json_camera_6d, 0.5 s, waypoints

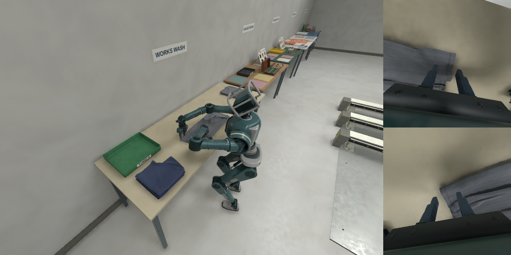R -91 84 1580, -2 75 66, 62 -50 60, 44. L 67 148 1495, -19 66 73, -62 50 -61, 43. Base. Camera 1110, -2 -78 -62
{"right": {"position": [-0.091, 0.084, 1.580], "rotation": [-0.783, -0.422, 0.458, 0.622, -0.502, 0.601], "gripper": 0.044}, "left": {"position": [0.067, 0.148, 1.495], "rotation": [0.763, 0.564, -0.315, -0.618, 0.496, -0.609], "gripper": 0.043}, "base": [0.000, 0.000, 0.000]}

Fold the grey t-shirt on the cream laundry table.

{"right": {"position": [-0.088, 0.112, 1.605], "rotation": [-0.783, -0.416, 0.463, 0.622, -0.499, 0.603], "gripper": 0.044}, "left": {"position": [0.069, 0.177, 1.518], "rotation": [0.758, 0.568, -0.321, -0.625, 0.492, -0.606], "gripper": 0.043}, "base": [0.000, 0.000, 0.000]}
